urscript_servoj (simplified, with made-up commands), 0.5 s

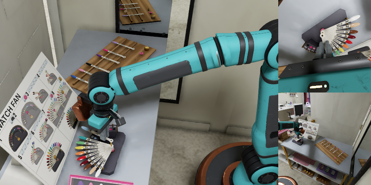R joints 3 6 105 0 69 33, 699 -36 844, 0 0 -100, 59 81 0, 8. Camera 697 738 1729, -11 -74 -66, -99 12 3
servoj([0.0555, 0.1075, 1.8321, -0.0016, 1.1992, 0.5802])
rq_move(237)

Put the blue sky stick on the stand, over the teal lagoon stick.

servoj([0.0567, 0.1226, 1.8669, -0.0016, 1.1497, 0.5792])
rq_move(255)
